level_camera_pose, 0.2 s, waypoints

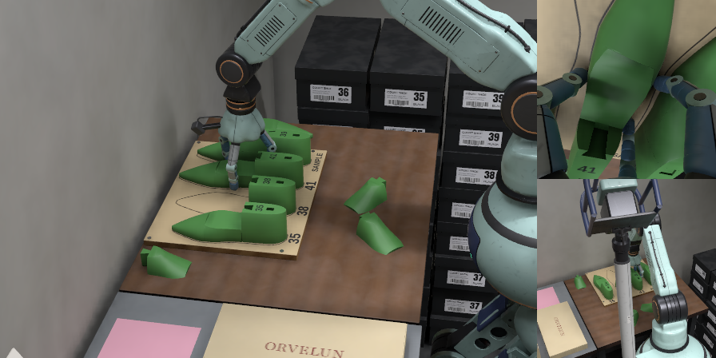R -96 1026 1575, -3 100 4, 30 -3 95, 83, tips 0 -57 146, 35 25 148, -40 27 148. Base. Camera 1858, -2 56 83, 100 4 0
R476757644497600504530497595083t500500500i500500500m500500500 B500500500

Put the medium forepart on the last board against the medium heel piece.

R476756644497600504530497595084i504499499m498498498
